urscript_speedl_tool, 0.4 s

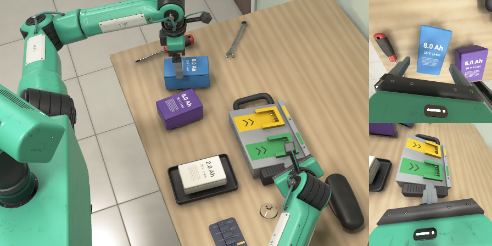R 175 1229 822, -9 61 79, 87 -33 36, 0. L -107 1195 1181, 1 100 1, 2 1 -100, 105. Camera 1291, -6 78 62, 100 8 0

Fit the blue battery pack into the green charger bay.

speedl(in_tool([0.000, 0.000, 0.000, 0.00, 0.00, 0.00]), a=5) # right
rq_move(255) # right
speedl(in_tool([-0.009, 0.003, 0.107, 0.00, -0.02, 0.00]), a=5) # left
rq_move(10) # left
